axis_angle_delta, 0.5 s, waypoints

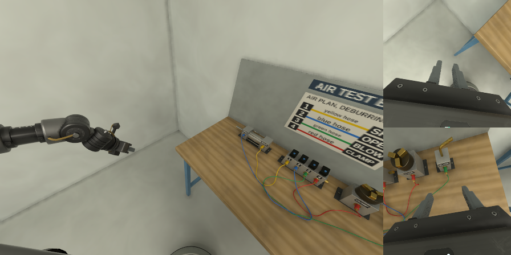R 230 -778 187, 37 -38 -85, -70 -71 1, 70. L 539 389 189, 49 -10 -87, -20 -98 0, 26. Base. Camera 133 9 735, 75 8 -66, 11 -99 0

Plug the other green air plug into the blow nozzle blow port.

right position: -1.3 1.3 1.7; rotation: 0.87 0.13 0.47 0.4
left position: 0.0 0.0 0.0
base: 0.0 0.0 0.0
